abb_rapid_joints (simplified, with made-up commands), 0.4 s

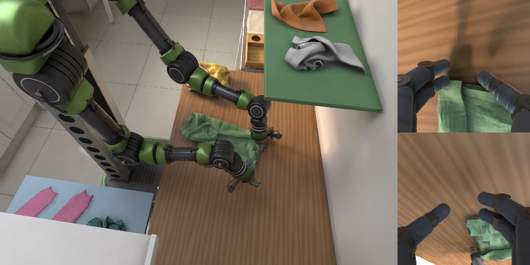R joints 1 8 100 -10 -60 -147, 617 -223 858, 21 18 -96, -88 47 -11, 34, tips 0 -26 145, 12 26 146, -12 25 146. L joints -22 35 56 19 -71 84, 711 -22 833, 44 22 -87, -23 -91 -34, 34, tips 0 26 145, 12 -25 147, -12 -25 147. Torso joints 626. Base. Camera 478 -573 1766, -7 51 -86, 99 14 0
T_ROB_R: MoveAbsJ [1.1,7.5,99.7,-10.1,-59.9,-147.0], v10, fine, tool0;
T_ROB_R: g_MoveTo 34.5;
T_ROB_R: Set_thumb [0.0,-26.0,145.1];
T_ROB_R: Set_index [11.5,25.6,146.3];
T_ROB_R: Set_middle [-11.5,25.5,146.4];
T_ROB_L: MoveAbsJ [-22.5,35.5,55.6,19.5,-71.4,83.8], v10, fine, tool0;
T_ROB_L: g_MoveTo 33.9;
T_ROB_L: Set_thumb [0.0,26.0,145.2];
T_ROB_L: Set_index [11.5,-25.0,147.0];
T_ROB_L: Set_middle [-11.5,-25.0,147.1];
Set_torso [626.1];
Set_base [0.0,0.0,0.0];

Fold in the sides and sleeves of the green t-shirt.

T_ROB_R: g_MoveTo 34.7;
T_ROB_R: Set_thumb [0.0,-27.1,145.3];
T_ROB_R: Set_index [11.5,25.0,146.3];
T_ROB_R: Set_middle [-11.5,25.8,146.6];
T_ROB_L: MoveAbsJ [-23.5,34.1,59.1,15.8,-74.8,86.5], v40, fine, tool0;
T_ROB_L: g_MoveTo 34.3;
T_ROB_L: Set_thumb [0.0,26.0,145.1];
T_ROB_L: Set_index [11.5,-24.3,146.9];
T_ROB_L: Set_middle [-11.5,-25.2,147.0];
Set_base [-0.1,0.0,0.0];
